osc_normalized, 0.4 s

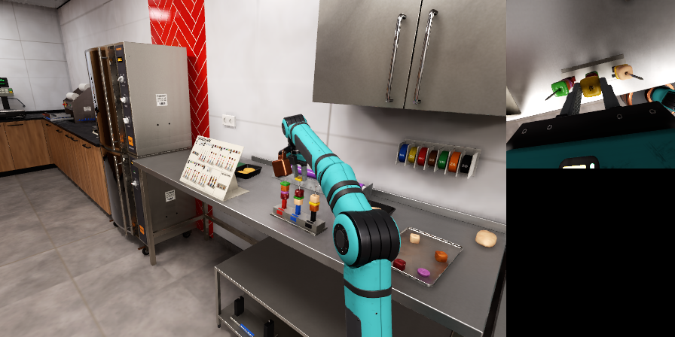R 377 638 213, 24 3 -97, 15 -99 0, 34. Base. Camera -396 -180 602, 52 80 -31, 84 -55 1

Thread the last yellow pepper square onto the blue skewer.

[-0.003, -0.005, -0.178, 0.010, 0.001, 0.013, 0.49, 0.000, 0.000, 0.000]
